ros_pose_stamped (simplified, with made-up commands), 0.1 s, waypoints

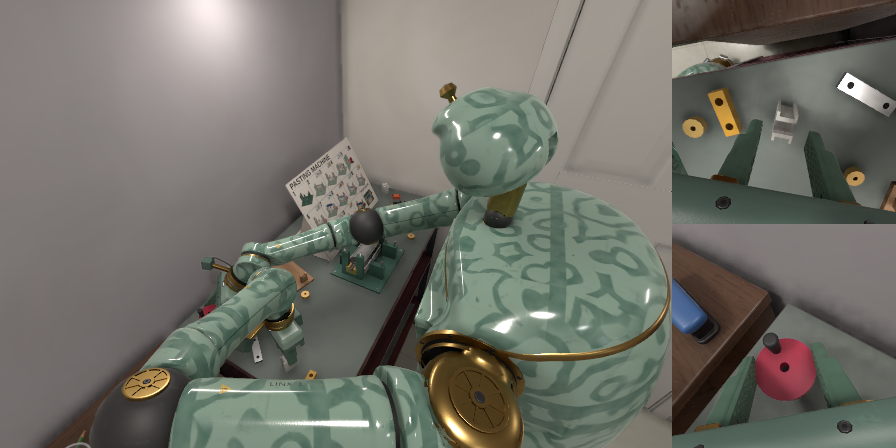R 678 148 845, 51 50 -70, 70 -72 0, 50. L 425 152 865, 0 0 -100, 91 -42 0, 41. Base. Camera 125 425 1514, 40 -69 -61, -88 -48 -3
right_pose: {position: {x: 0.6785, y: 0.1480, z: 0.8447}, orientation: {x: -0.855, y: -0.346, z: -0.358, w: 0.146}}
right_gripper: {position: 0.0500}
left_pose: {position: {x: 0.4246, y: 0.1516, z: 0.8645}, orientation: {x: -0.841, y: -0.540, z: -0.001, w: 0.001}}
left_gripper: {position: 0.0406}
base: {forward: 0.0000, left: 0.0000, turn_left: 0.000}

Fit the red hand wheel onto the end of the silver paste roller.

right_pose: {position: {x: 0.6788, y: 0.1474, z: 0.8947}, orientation: {x: -0.854, y: -0.346, z: -0.359, w: 0.146}}
right_gripper: {position: 0.0369}
left_pose: {position: {x: 0.4245, y: 0.1514, z: 0.8646}, orientation: {x: -0.841, y: -0.540, z: -0.001, w: 0.001}}
base: {forward: -0.0003, left: 0.0002, turn_left: 0.000}
